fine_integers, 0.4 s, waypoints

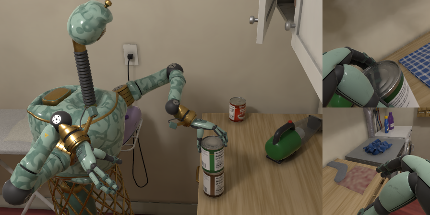R 336 -316 1250, 72 30 -63, 37 -93 -2, 81, tips 13 -10 103, 18 89 104, 3 90 105. L 470 100 1073, 41 -25 -88, -90 -25 -35, 79, tips 13 11 102, 18 -81 106, 3 -78 105. Camera 743 -894 1830, -37 79 -50, 92 39 -7
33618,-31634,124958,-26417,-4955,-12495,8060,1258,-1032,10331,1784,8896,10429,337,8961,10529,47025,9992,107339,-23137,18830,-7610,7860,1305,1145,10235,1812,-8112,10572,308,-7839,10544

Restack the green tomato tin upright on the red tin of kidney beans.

33729,-31640,124923,-26429,-4958,-12494,8060,1258,-1031,10331,1784,8896,10429,337,8961,10529,47059,10624,108375,-23116,18818,-7621,6152,1288,-2076,10488,1690,-5925,10634,340,-6813,10477
